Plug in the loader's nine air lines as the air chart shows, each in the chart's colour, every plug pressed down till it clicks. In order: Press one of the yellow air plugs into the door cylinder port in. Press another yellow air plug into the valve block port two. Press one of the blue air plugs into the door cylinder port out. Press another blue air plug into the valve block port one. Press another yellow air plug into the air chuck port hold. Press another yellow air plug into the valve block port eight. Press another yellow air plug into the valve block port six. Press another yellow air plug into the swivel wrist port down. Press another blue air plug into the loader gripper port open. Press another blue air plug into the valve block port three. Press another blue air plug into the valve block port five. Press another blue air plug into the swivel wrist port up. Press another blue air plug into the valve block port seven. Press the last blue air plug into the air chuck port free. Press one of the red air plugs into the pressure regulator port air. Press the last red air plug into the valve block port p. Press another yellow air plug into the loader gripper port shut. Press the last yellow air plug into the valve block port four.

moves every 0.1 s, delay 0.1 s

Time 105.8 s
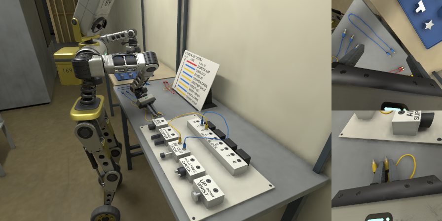C529 R486652504558558443430500428011e480569492 L439610635500600500553500585110e370572644

R500484501
R497470503
R495463504
R497474503
R499491501
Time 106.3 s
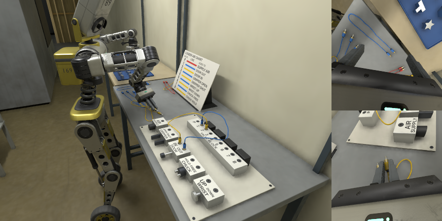C529 R485641506558559444431500428011e480560490 L439610635500600500553500585110e370572644

hold
hold
R500489507503500499500
R500476515507501497500
R501466521512502496500
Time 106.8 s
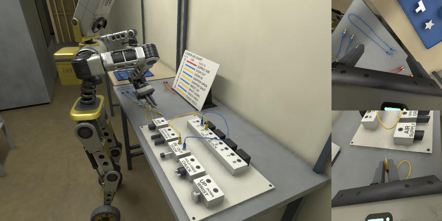C529 R485637507559559445431502428011e480558489 L439610635500600500553500585110e370572644

R501459525515502495500e493464496
R501455525516502495500e488456497
R500454524515503495500e485455496
R501453522516503496500e485458490
R501452520516503497500e488466485
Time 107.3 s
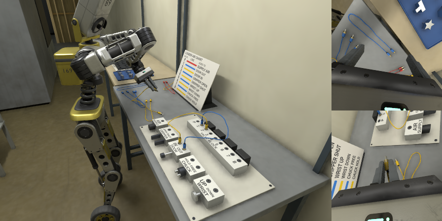C529 R485612521563567461429529436011e474534485 L439610635500600500553500585110e370572644

R501452518516503497500e491474481
R501452517516504497500e491478481
R501451517516504498500
R501451516517504498500
R501451515517504498500
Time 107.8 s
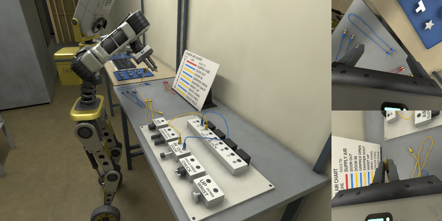C529 R485587530564574477427548451011e470523477 L439610635500600500553500585110e370572644

R501450515516504499500
R500450514516504500500e490486487
R500450513516504500500e489486488
R501450512517504501500e490488490
R501450511517505501500
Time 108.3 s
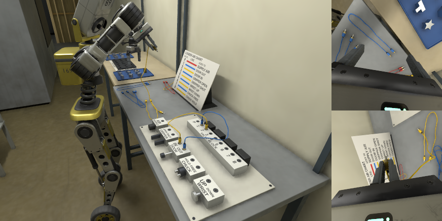C529 R485560538564577496425561475011e465516469 L439610635500600500553500585110e370572644

R501449509516505502500e496496495
R500448508516504502500e501501499
R501449506516504503500e496496499
R501450505516504503500e490491499
R500455505514504503500e489491501
